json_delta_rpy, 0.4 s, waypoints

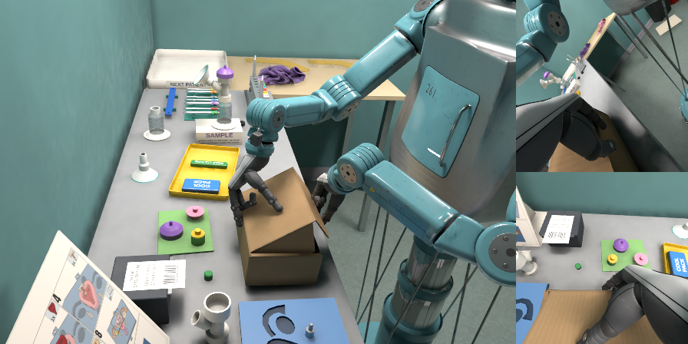R 512 24 113, -29 60 -74, 72 -38 -59, 68, tips 15 -12 123, 15 97 126, 6 44 75. L 360 25 101, 20 -1 -98, 5 100 0, 13, tips 16 -27 124, 15 -66 125, 6 -44 74. Base. Camera 681 766 684, -19 -84 -52, -98 18 6

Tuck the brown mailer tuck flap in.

{"right": {"position": {"x": 2.6, "y": 0.0, "z": 4.9}, "rotation": {"roll": 3.9, "pitch": 5.9, "yaw": -2.9}, "grip": 0.68, "thumb": {"thumb_x": -0.2, "thumb_y": 0.8, "thumb_z": 0.5}, "index": {"index_x": 0.1, "index_y": -3.4, "index_z": 0.1}, "middle": {"middle_x": 0.0, "middle_y": 0.0, "middle_z": 0.1}}, "left": {"position": {"x": 25.0, "y": -1.5, "z": 17.0}, "grip": 0.14, "thumb": {"thumb_x": -4.0, "thumb_y": 0.0, "thumb_z": 0.0}, "index": {"index_x": -0.7, "index_y": -0.4, "index_z": 0.1}, "middle": {"middle_x": -0.1, "middle_y": -0.1, "middle_z": -0.8}}, "base": {"forward": 0.0, "left": -0.2, "turn_left": 0.0}}
